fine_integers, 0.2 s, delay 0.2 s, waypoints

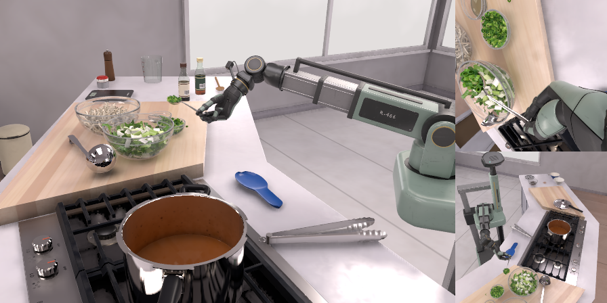R 759 70 203, 54 84 -4, 15 -14 -98, 0, tips 16 42 124, 24 54 125, 7 52 125, -10 44 56. Camera 320 1250 637, 26 -87 -41, -96 -29 1
75904,7016,20291,-16200,3010,-5927,0,1612,4229,12403,2357,5414,12508,725,5213,12452,-1014,4366,5556

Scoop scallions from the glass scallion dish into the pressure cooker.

70039,13368,22641,-16185,1067,-4337,0,1787,6898,11110,2004,3809,11768,545,4423,11978,-1012,4371,5551
